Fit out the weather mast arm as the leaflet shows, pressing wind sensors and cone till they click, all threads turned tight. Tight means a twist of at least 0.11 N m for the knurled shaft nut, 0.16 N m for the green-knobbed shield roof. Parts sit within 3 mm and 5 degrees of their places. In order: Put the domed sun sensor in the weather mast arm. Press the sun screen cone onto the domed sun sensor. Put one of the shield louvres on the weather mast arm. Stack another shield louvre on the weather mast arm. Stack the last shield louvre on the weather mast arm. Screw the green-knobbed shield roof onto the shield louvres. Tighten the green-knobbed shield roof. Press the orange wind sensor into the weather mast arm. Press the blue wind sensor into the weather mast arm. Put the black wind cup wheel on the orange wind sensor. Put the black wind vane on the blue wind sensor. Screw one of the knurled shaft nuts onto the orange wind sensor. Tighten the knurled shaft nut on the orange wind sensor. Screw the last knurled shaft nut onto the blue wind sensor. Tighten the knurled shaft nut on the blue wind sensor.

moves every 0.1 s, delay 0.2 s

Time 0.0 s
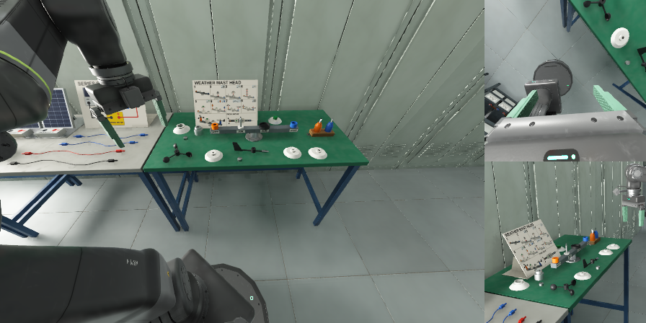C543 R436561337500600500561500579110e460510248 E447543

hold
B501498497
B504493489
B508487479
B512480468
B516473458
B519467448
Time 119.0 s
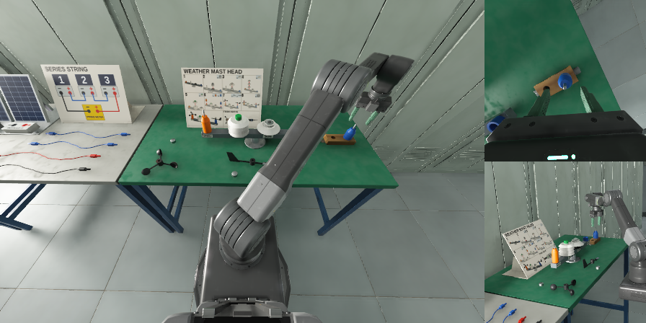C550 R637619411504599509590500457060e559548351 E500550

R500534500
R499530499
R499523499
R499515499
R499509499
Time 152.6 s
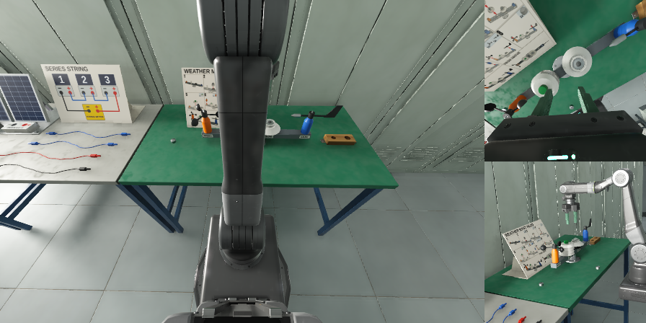C550 R513584409500600500591500457050e499511318 E500550

R444501499500474501500
R445502499500474500500
R445504500500475500500
R445507500500475501500
R446509500500475501500
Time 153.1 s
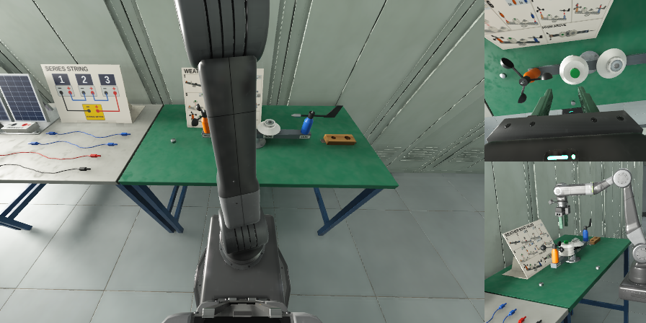C550 R483584409501600500600499504050e492511319 E500550

R447512499500475501500
R447514499500475501500
R448518499500474501500
R449521499500474501500
R452525500500475501500
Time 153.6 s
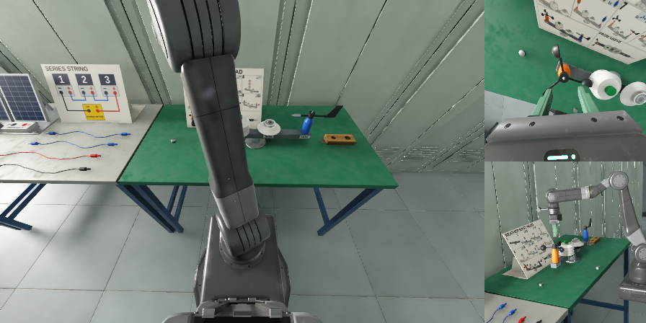C550 R451592409500600500585500553050e482514324 E500550

R454528500501475501500
R457532499501475500500
R460536499500475500500
R464540499500474501500
R468544500500474501500
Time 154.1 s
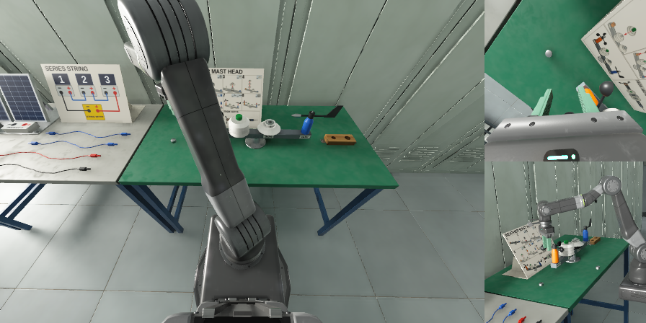C550 R427608409501600500551500586050e468521332 E500550

R473545499500476501500
R478545499500477501500
R485539499501480501500
R491531499501484500500
R494523499500488500500
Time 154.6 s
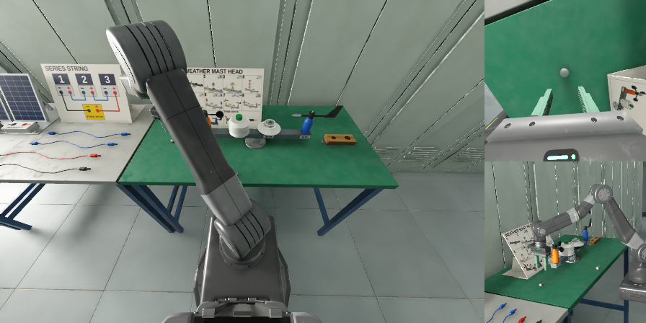C550 R414630409500600500513500599050e456530339 E500550

R496517499500492501500
R499510500500495501500
R500503499
hold
R501499499
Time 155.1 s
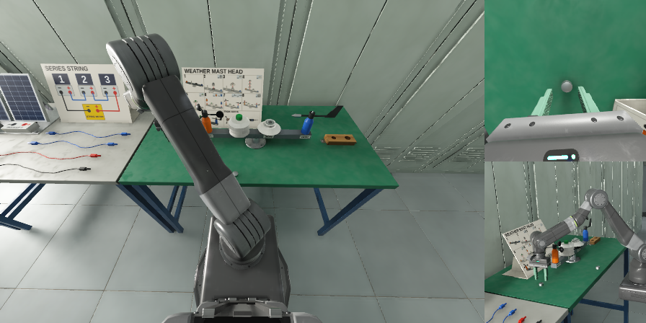C550 R411640409500600500495500600050e453533342 E500550

hold
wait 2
R502499500
hold
hold
R501499499
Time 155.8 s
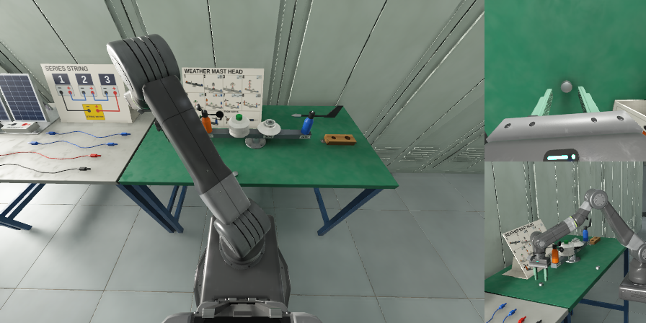C550 R411640409500600500496500600050e453533342 E500550

hold
R501500499
R500502500
R499506501
R499511501
R500515500
R501512499
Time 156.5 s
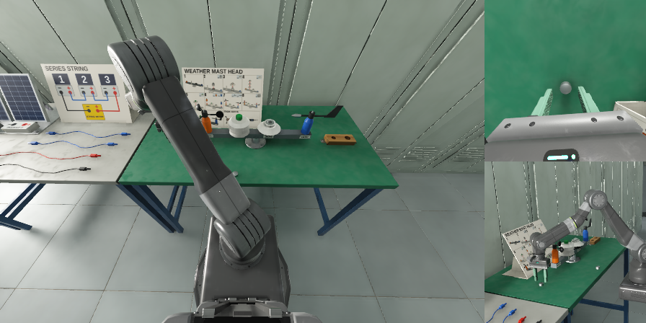C550 R411644410500600500496500600050e452535343 E500550

R501508499
hold
hold
hold
R501499499500500500460
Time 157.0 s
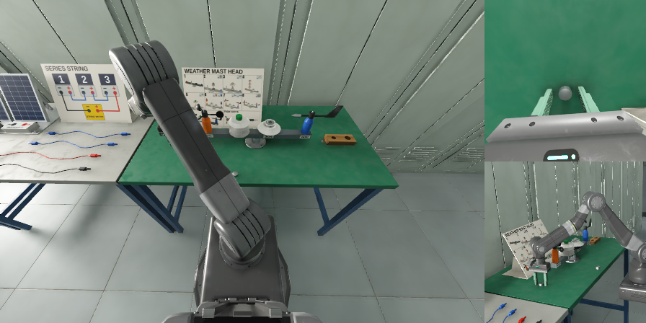C550 R411647410500600500496500600050e451536344 E500550

R501499499500500500460
R501499499500500500460
hold
R501499500501500500460
R500499500501500500475
R500499499500500500500
hold
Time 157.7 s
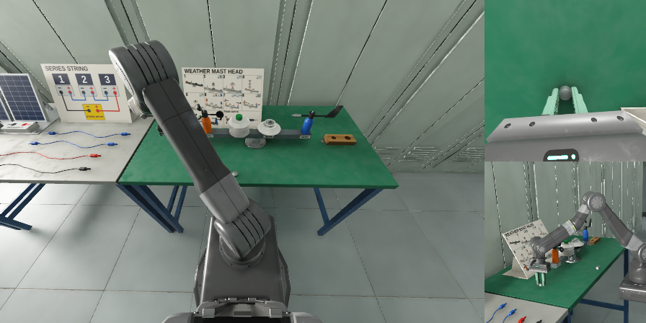C550 R411647410500600500496500600024e451536344 E500550

hold
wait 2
R501495499
R501489499500499500500
R503479500500494500500
R505471501500489500500
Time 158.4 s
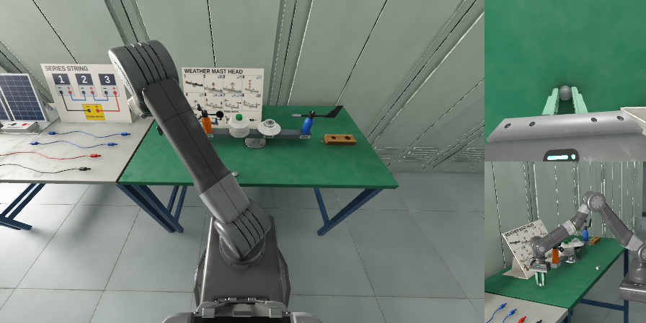C550 R411645410500600500495500600024e451536344 E500550

R510462503500483500500
R516456504500478500500
R522454506500476500500
R526455507500475500500
R529457507500475500500
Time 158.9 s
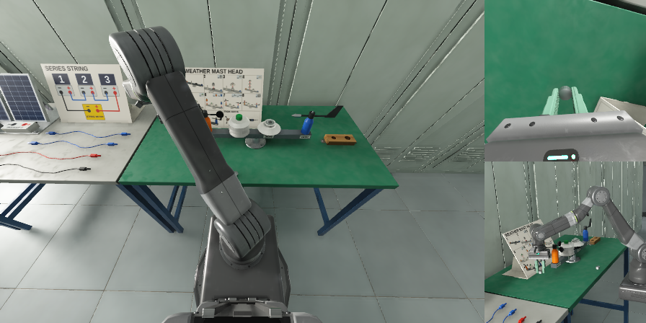C550 R417625412500600500463500593024e459528339 E500550

R532458506500475500500
R534460505500475500500
R536462505500475500500
R539466504500475500500
R542470501500476500500
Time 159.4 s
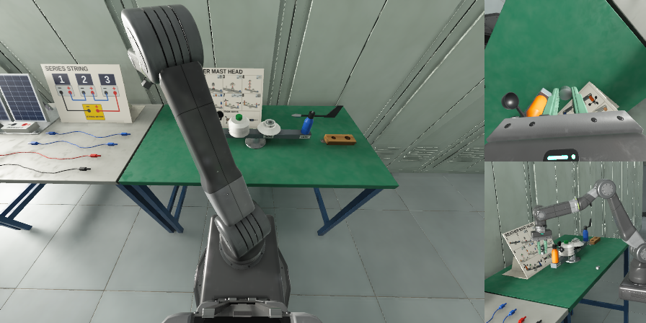C550 R436602416500600500422500563024e471521334 E500550

R543478496500477500500
R540487492500479500500
R533498490500483499500
R524505489500487499500
R515507490500491500500
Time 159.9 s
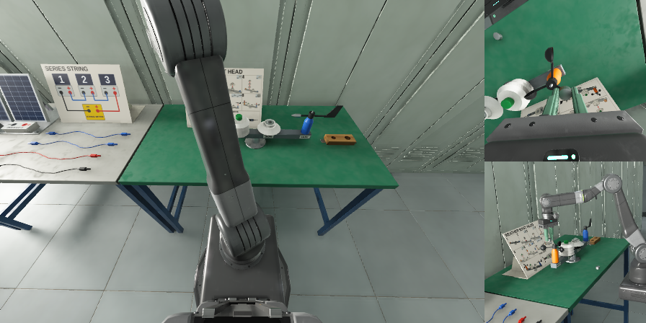C550 R456595414500600500405500530024e482516328 E500550

R508505493500494500500
R504502496
hold
hold
hold
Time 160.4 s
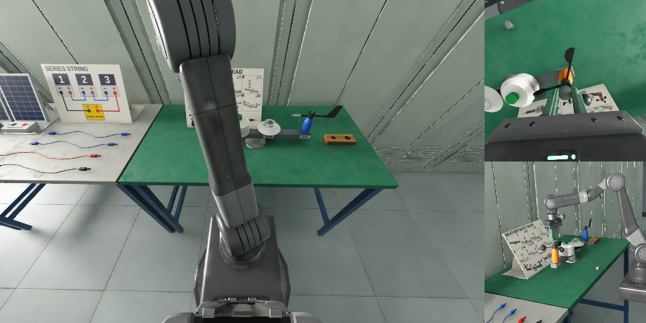C550 R459597411500600500403500523024e484514326 E500550

R500503500
R500507500
R500508499
R500506499
R501505499
R501505499
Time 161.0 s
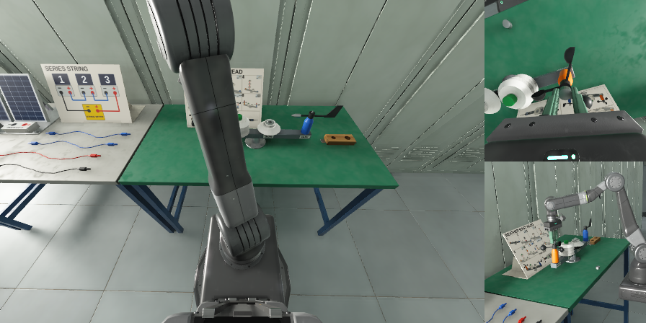C550 R458600411500600500403500523024e483515326 E500550

hold
hold
R501501499500518500500
R501501499500537500500
R501501499500551500500
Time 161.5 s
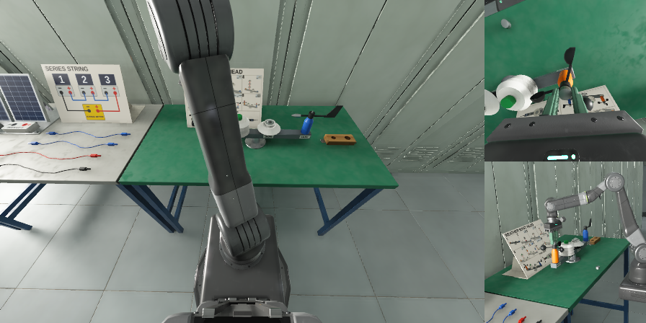C550 R459601411500600500408500539024e483515327 E500550

R501501499500557500500
R501501499500560500500
R501501499500561500500
R500501499500561500500
R500501499500561500500
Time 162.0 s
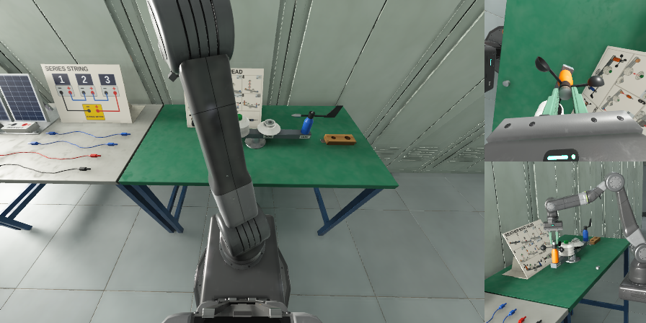C550 R459601411500600500478500597024e483515327 E500550

R500502499500560500500
R501502499500560500500
R501502500500561500500
R501502500500561499500
R501502500500561499500
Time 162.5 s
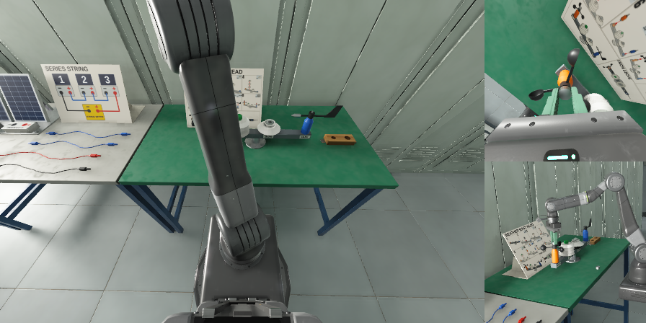C550 R458601411500600500577500564024e483515326 E500550

R501502500500561500500
R501502499500561500500
R501502499500560500500
R501502500500560500500
R501502500500561500500
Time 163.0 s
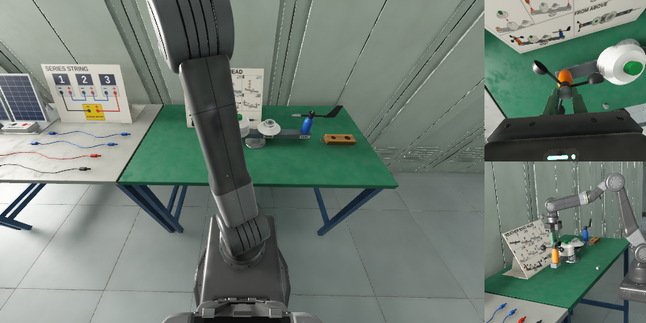C550 R458602411500600500587500450024e483515327 E500550

R501502499500561500500
R501502499500560500500
R501502499500557500500
R501502499500552500500
R501502499500542500500
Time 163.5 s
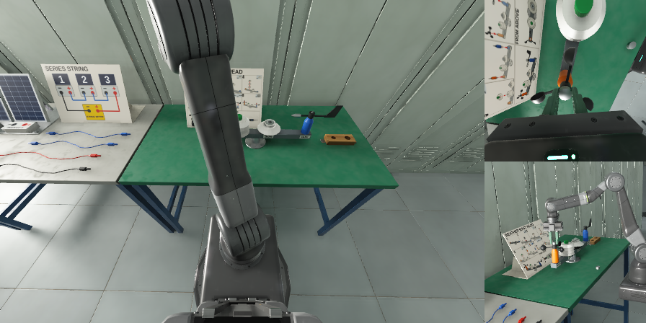C550 R458602411500600500508500400024e483515327 E500550

R501502499500532500500
R501502499500518500500
hold
hold
R501499499
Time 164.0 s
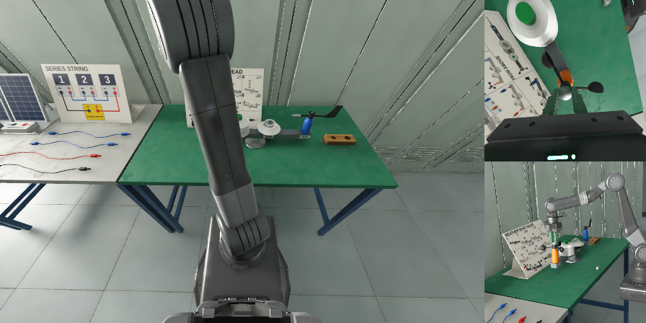C550 R458602411500600500461500408024e483515326 E500550

hold
hold
hold
R501499499500500500513
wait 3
R500500499500499500500
R500500499500486500500
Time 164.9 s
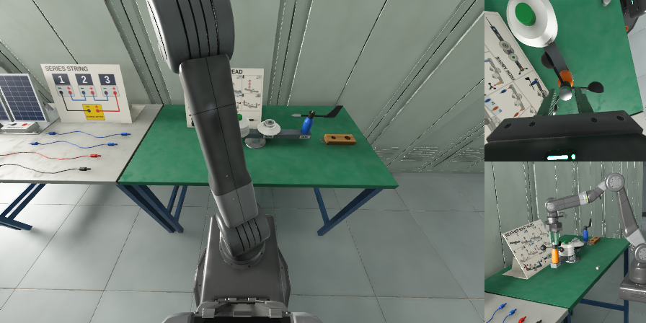C550 R459602411500600500461500408037e483515326 E500550

R501501499500468500500
R501501499500453500500
R501500499500444500500
R500499499500441500500
R500499499500440500500
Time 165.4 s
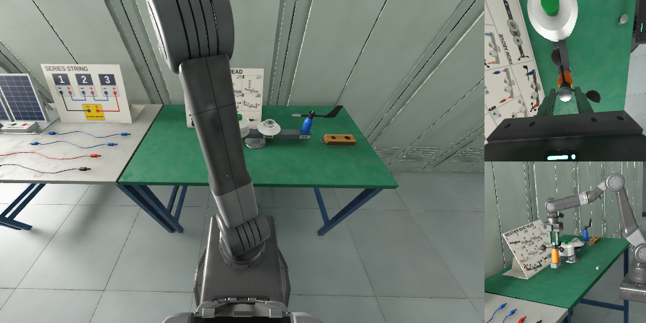C550 R459602411500600500512500401037e483515327 E500550

R501499499500440500500
R501499499500440500500
R501499499500440500500
R500499500500440500500
R500499500500440500500
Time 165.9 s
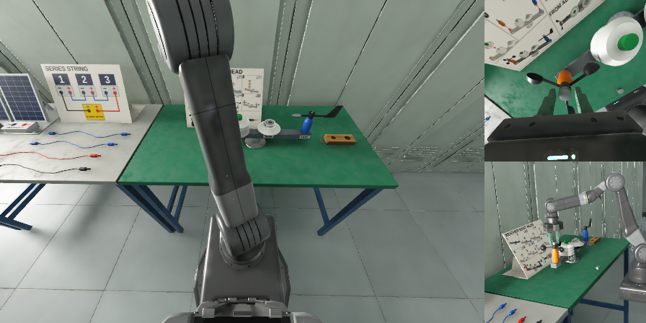C550 R459602411500600500597500477037e483515326 E500550

R501499499500440500500
R501499499500440500500
R501499499500441500500
R500499499500441500500
R501499499500440500500
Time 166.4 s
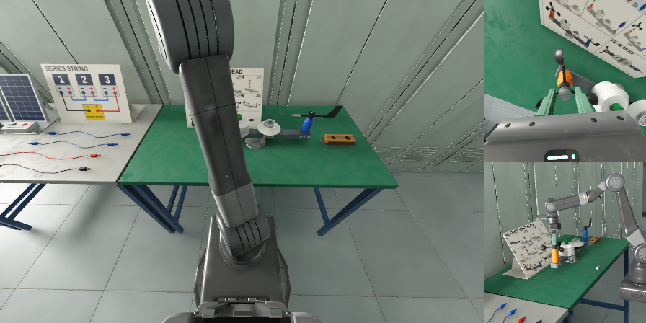C550 R458602411500600500572500569037e483515326 E500550

R501499499500440500500
R501499499500440500500
R500499499500440500500
R500499499500440500500
R500499499500443500500
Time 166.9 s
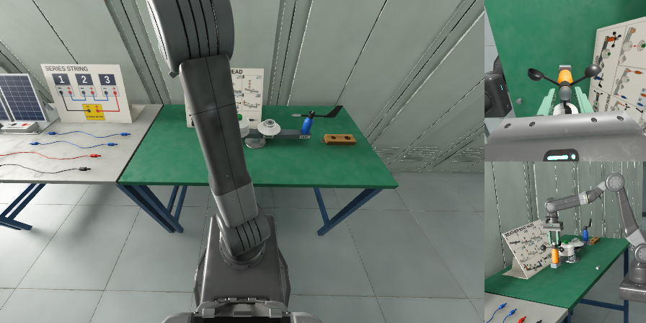C550 R458602411500600500461500592037e483515327 E500550

R501499499500448500500
R501499499500457500500
R501499499500467501500
R501499499500480501500
hold
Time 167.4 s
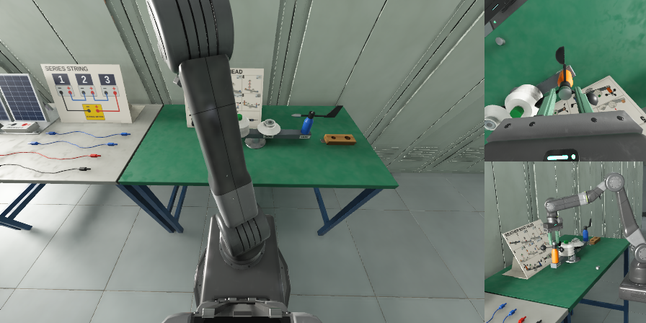C550 R458602411500600500406500534037e483515327 E500550

hold
R500500499500500500463
hold
hold
hold
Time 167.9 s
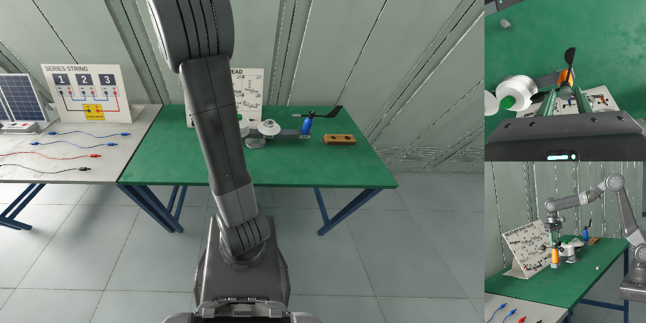C550 R458602411500600500403500523036e483515327 E500550

hold
hold
R501499499500502500500
R501499499500515500500
R501499499500533500500
R501499499500547499500
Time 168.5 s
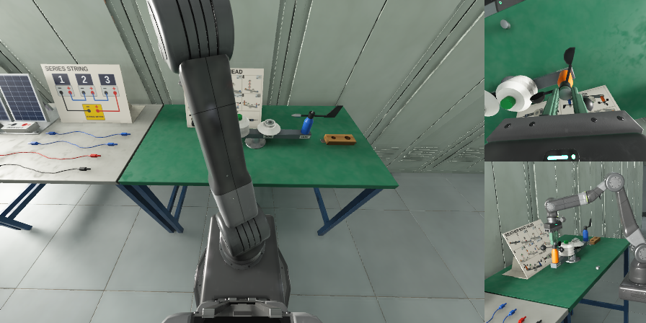C550 R458602411500600500405500531024e483515327 E500550

R501499499500556499500
R501499499500559499500
R501499499500560500500
R501499499500560500500
R500499499500560500500
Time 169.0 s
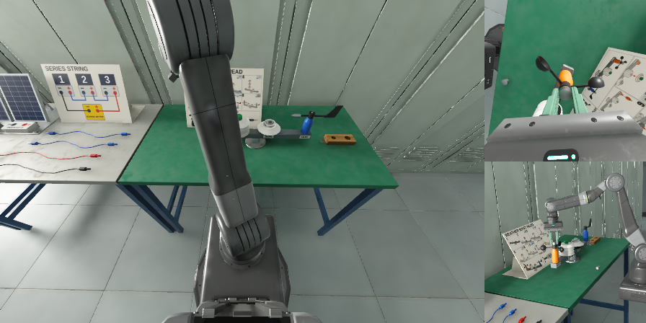C550 R459602411500600500485500599024e483515326 E500550

R500499499500560499500
R501499499500560500500
R501499499500560500500
R501499499500560500500
R501499499500560500500
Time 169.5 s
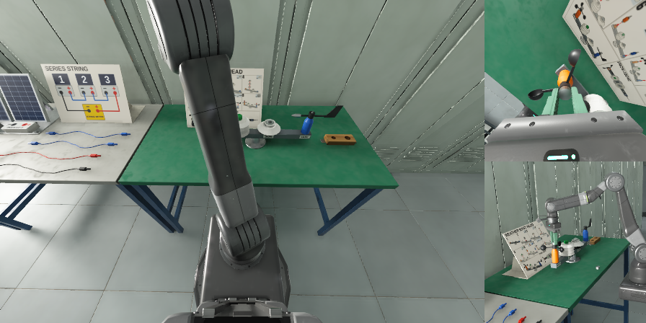C550 R458602411500600500575500566024e483515326 E500550

R501499499500560500500
R501499499500560500500
R501499499500560500500
R501499499500560500500
R501499499500560500500
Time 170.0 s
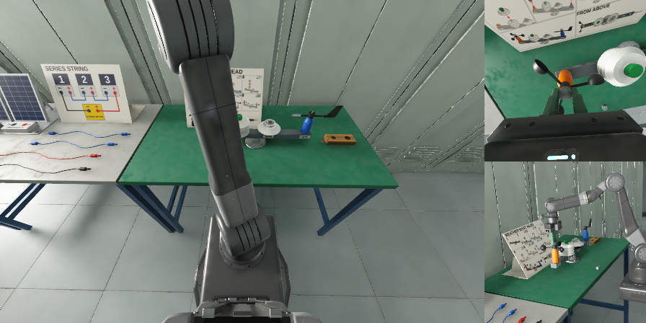C550 R459602411500600500593500463024e483515326 E500550

R501499499500560500500
R501499499500560500500
R501499499500557500500
R501499499500553500500
R501499499500543500500
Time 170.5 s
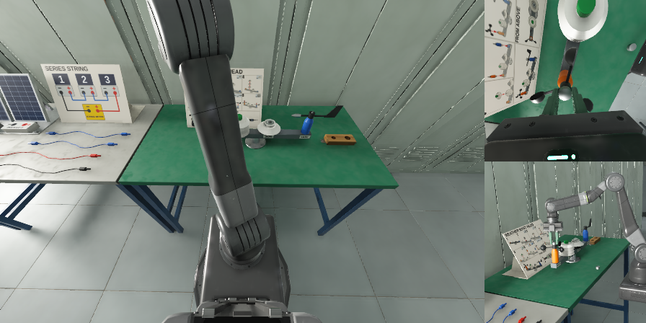C550 R458602411500600500510500400024e483515326 E500550

R501499499500533500500
R501499499500519500500
R501499499500507500500
hold
hold
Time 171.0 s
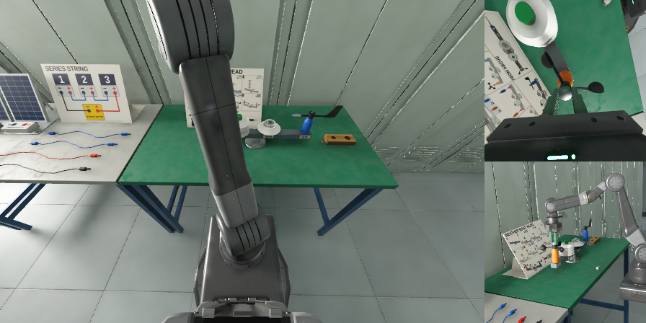C550 R458602411500600500461500408024e483515326 E500550

R501499499500500500513
hold
hold
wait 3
R500499499500493500500
R500499499500476500500
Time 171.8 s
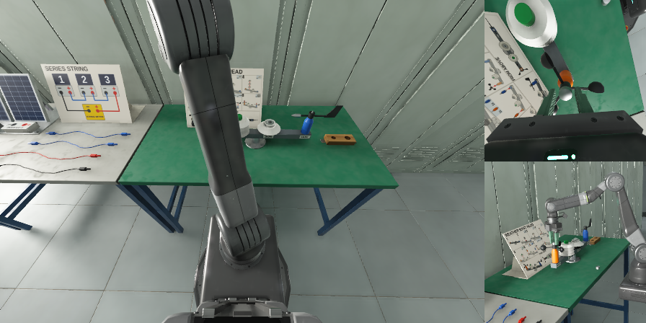C550 R459602411500600500460500408037e483515326 E500550

R500500499500460500500
R501500499500448500500
R501499499500442500500
R501499499500441500500
R500499499500441500500
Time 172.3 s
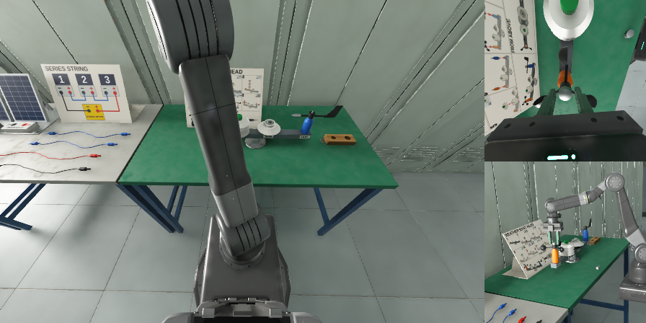C550 R459602411500600500533500406037e483515327 E500550

R500499499500440500500
R501499499500440500500
R501499499500440500500
R501500499500440500500
R501500499500440500500
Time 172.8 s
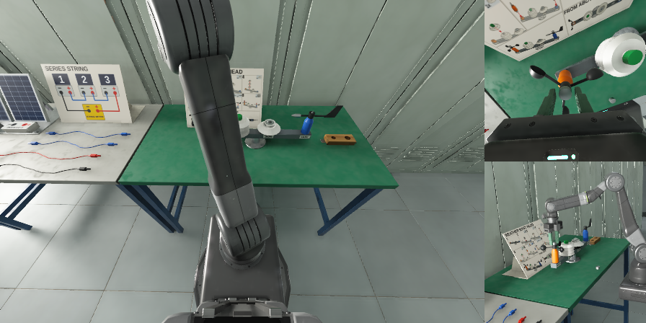C550 R459602411500600500599500487037e483515326 E500550

R501499499500440500500
R500499499500440500500
R500499499500440500500
R500499500500440500500
R501499500500440500500
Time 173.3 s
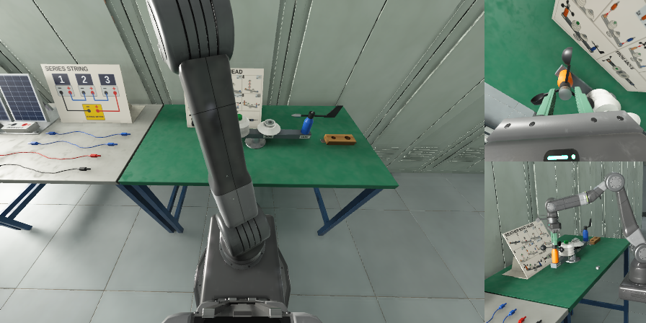C550 R458602411500600500546500589037e483515326 E500550

R501500499500440500500
R501499499500440500500
R501499499500440500500
R501499499500442500500
R500499499500445500500
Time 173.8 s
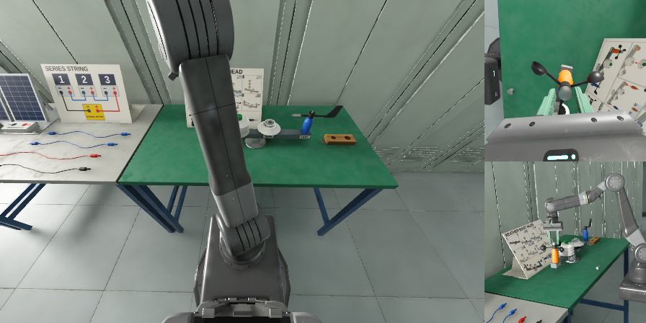C550 R459602411500600500451500587037e483515327 E500550

R500499499500451500500
R501500499500461500500
R501500499500474501500
R501499499500487501500
hold
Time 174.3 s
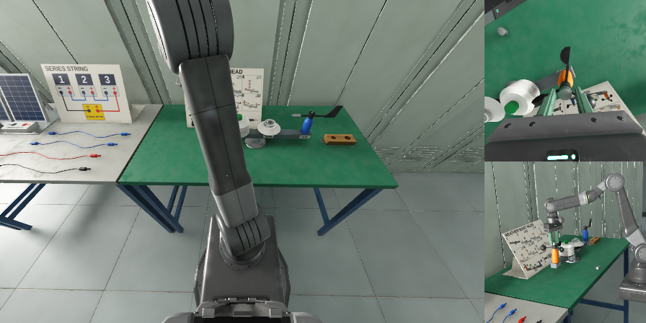C550 R459602411500600500403500526037e483515327 E500550

hold
hold
R500499499500501500463
hold
hold
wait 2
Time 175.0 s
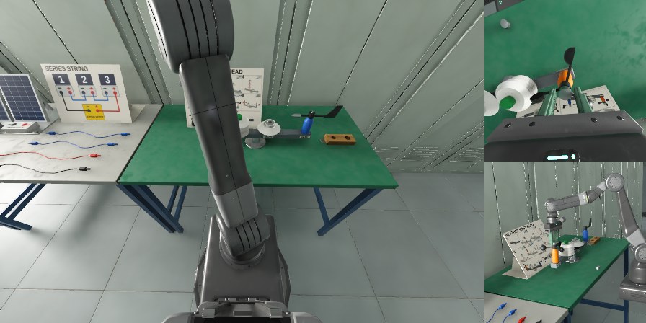C550 R458602411500600500403500523024e483515327 E500550

hold
R501500499500507500500
R501500499500523500500
R501500499500540500500
R501500499500552499500
R501500499500558499500
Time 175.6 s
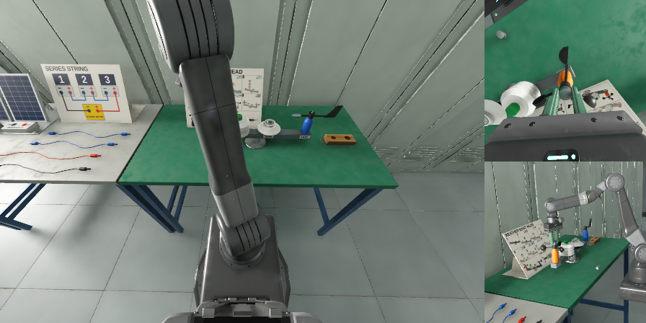C550 R458602411500600500421500561024e483515327 E500550

R501500499500560500500
R501500499500560500500
R500500499500560499500
R500500499500560499500
R501500499500560500500
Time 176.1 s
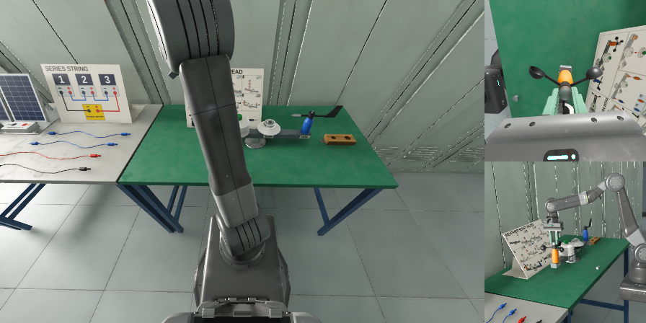C550 R459602411500600500507500600024e483515326 E500550

R501500499500560500500
R501500499500560500500
R501500499500560500500
R501500499500560500500
R501500499500560500500
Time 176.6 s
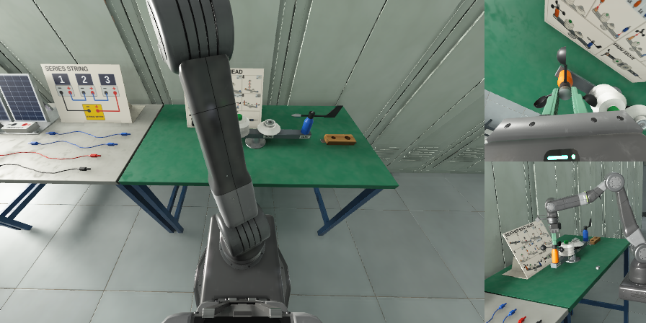C550 R459602411500600500596500528024e483515327 E500550

R501500499500560500500
R501500499500560500500
R501500499500560500500
R501500499500560500500
R501500499500560500500
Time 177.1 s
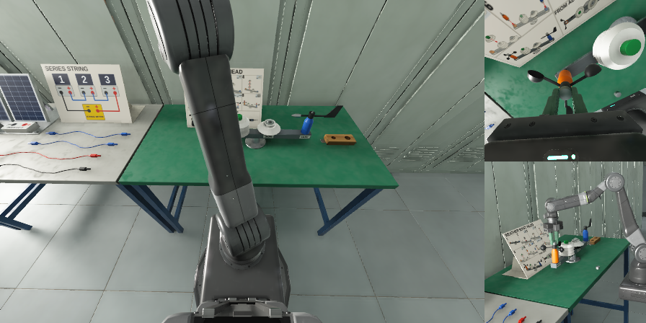C550 R458602411500600500576500435024e483515327 E500550

R501500499500558500500
R501500499500555500500
R501500499500549500500
R501500499500539500500
R501500499500526500500
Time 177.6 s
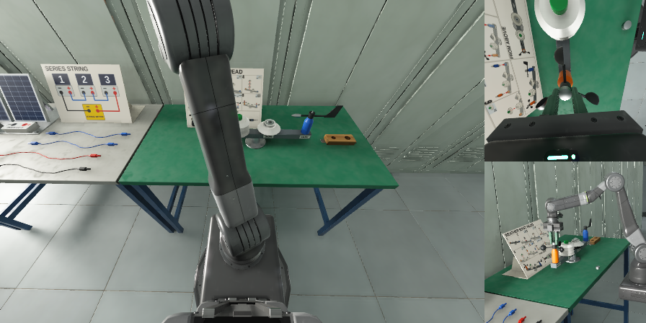C550 R458602411500600500484500401024e483515326 E500550

R501500499500513500500
hold
hold
R501500499500500500513
hold
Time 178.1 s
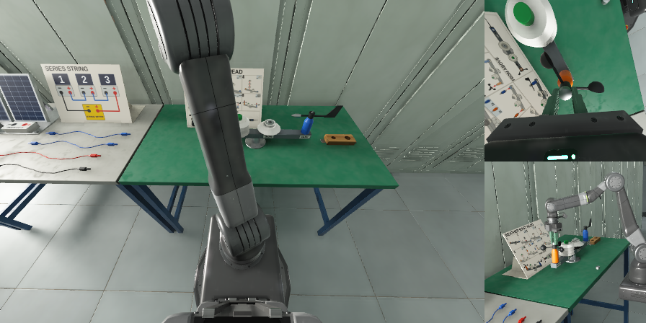C550 R458602411500600500460500408024e483515326 E500550

hold
hold
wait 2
R500499499500498500500
R500499499500485500500
R500499499500467500500
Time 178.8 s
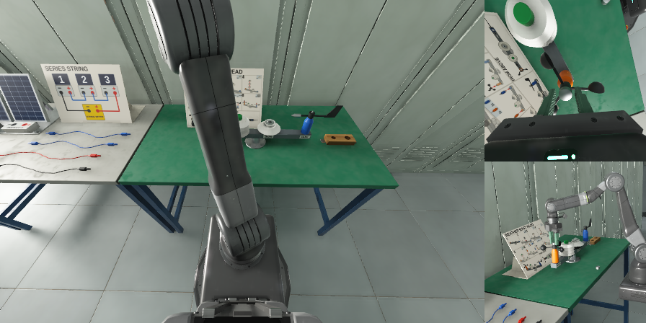C550 R459602411500600500460500408037e483515327 E500550

R501499499500453500500
R501499500500445500500
R501499500500441500500
R500499499500440500500
R500499499500440500500
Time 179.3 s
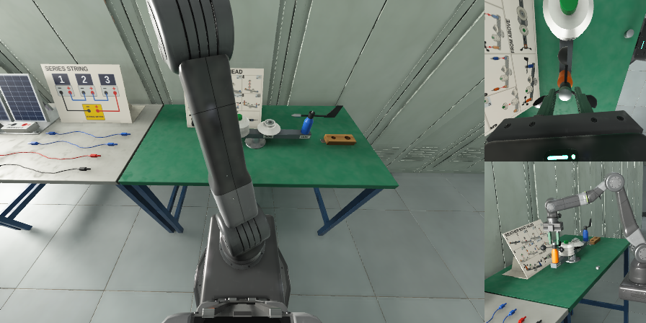C550 R459602411500600500533500406037e483515327 E500550

R501499499500440500500
R501500499500440501500
R501500499500440501500
R501499499500440500500
R501499499500440500500
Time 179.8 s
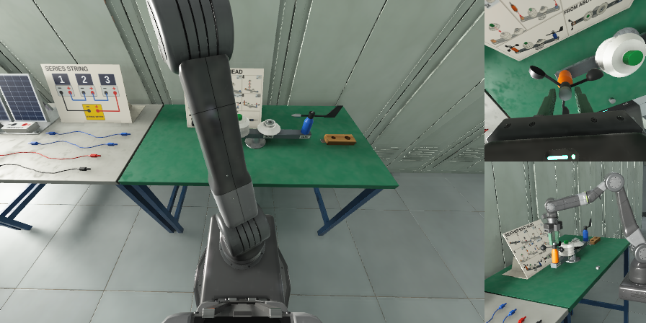C550 R459602411500600500600500498037e483515327 E500550

R500499499500440500500
R500499499500440500500
R500499499500440500500
R501500499500440500500
R501500499500440500500
